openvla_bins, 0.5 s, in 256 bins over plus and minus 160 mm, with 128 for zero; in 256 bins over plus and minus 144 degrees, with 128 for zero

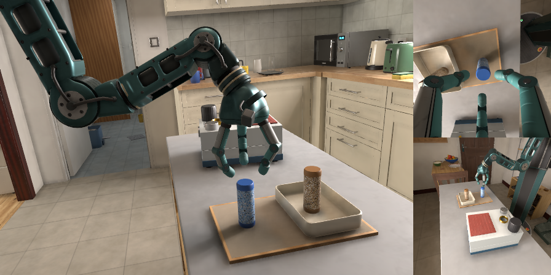R 79 56 592, 8 95 29, -85 -9 52, 55, tips 0 -36 152, 31 18 153, -31 18 152. Base. Camera 1178, -8 -95 -29

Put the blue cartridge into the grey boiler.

129 156 136 128 128 128 95 128 128 128 128 128 128 128 128 128 128 128 128
